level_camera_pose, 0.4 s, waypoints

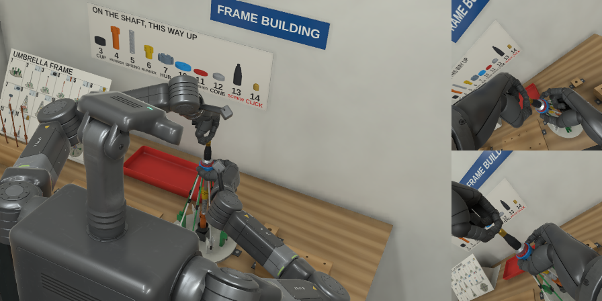R 13 966 1237, -61 26 75, 78 0 63, 22, tips 15 21 124, 15 72 125, 6 46 63, -10 43 56, -22 42 51. L 8 891 1244, 1 100 1, -43 1 -90, 0, tips 17 -40 105, 20 -50 106, 7 -44 64, -10 -42 57, -22 -42 52. Base. Camera 1247, 4 59 80, 100 -6 0
R503742559439526575578500563022t500500500i500500500m500500500r500500500l500500500 L502723561501600501457501410000t500500500i500500500m500500500r500500500l500500500 B500500500

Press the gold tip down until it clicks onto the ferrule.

R503741559439526575578500563007t501512498i501488498 L502728561499600500457500410000t504478485i505520485m500499499r500500499
